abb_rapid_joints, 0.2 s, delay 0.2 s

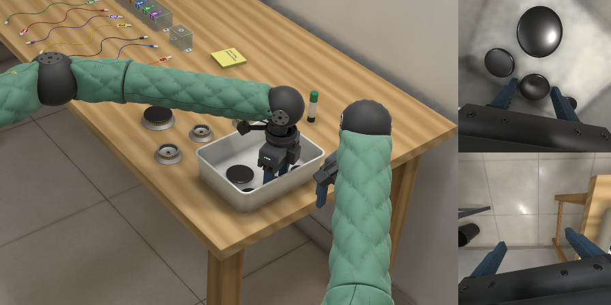R joints 114 68 -100 100 -80 100 -148, 736 -503 184, 0 0 -100, 0 100 0, 110. L joints 91 -1 -89 62 90 -90 -17, 881 -238 17, 0 0 -100, 98 18 0, 63. Torso joints 467. Camera -206 -969 1150, 61 49 -63, 65 -76 4
T_ROB_R: MoveAbsJ [113.7,67.8,-100.0,100.0,-79.6,99.9,-147.6], vmax, fine, tool0;
T_ROB_R: g_MoveTo 110.0;
T_ROB_L: MoveAbsJ [91.0,-1.1,-89.4,61.8,90.2,-90.5,-16.8], vmax, fine, tool0;
T_ROB_L: g_MoveTo 63.1;
Set_torso [467.3];

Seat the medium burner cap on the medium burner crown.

T_ROB_L: MoveAbsJ [91.1,-1.0,-89.5,62.1,90.0,-90.2,-16.6], vmax, fine, tool0;
T_ROB_L: g_MoveTo 44.1;
